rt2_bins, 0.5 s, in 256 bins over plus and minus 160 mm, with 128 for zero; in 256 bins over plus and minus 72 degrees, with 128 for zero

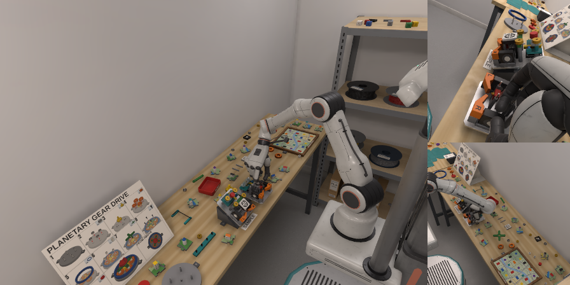R 504 -54 52, -21 8 -97, 9 99 7, 2, tips 25 50 155, 26 82 156, 9 64 89, -15 61 80, -31 60 72. Base. Camera 3 916 1004, 54 -65 -54, -80 -60 -8

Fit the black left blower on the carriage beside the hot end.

0 128 129 136 128 128 128 245 128 128 128 128 130 128 128 128 130 128 127 129 128 128 129 128 128 128
